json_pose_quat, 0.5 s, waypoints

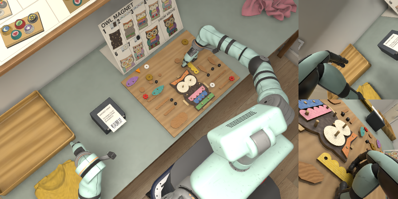R 494 -344 13, -1 -7 -100, 12 99 -7, 19, tips 14 17 90, 14 61 92, 6 36 62. L 401 334 291, 0 0 -100, -100 0 0, 81, tips 13 10 103, 18 -89 104, 3 -90 105. Base. Camera 76 344 1431, 27 -27 -93, -67 -74 2
{"right": {"position": [0.494, -0.344, 0.013], "rotation": [0.003, -0.059, -0.998, 0.037], "gripper": 0.019, "thumb": [0.014, 0.017, 0.090], "index": [0.014, 0.061, 0.092], "middle": [0.006, 0.036, 0.062]}, "left": {"position": [0.401, 0.334, 0.291], "rotation": [0.000, 0.707, -0.707, -0.001], "gripper": 0.081, "thumb": [0.013, 0.010, 0.103], "index": [0.018, -0.089, 0.104], "middle": [0.003, -0.090, 0.105]}, "base": [0.000, 0.000, 0.000]}

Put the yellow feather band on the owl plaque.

{"right": {"position": [0.494, -0.344, 0.005], "gripper": 0.011, "thumb": [0.014, 0.022, 0.091], "index": [0.014, 0.054, 0.092], "middle": [0.006, 0.036, 0.063]}, "left": {"position": [0.400, 0.334, 0.291]}}
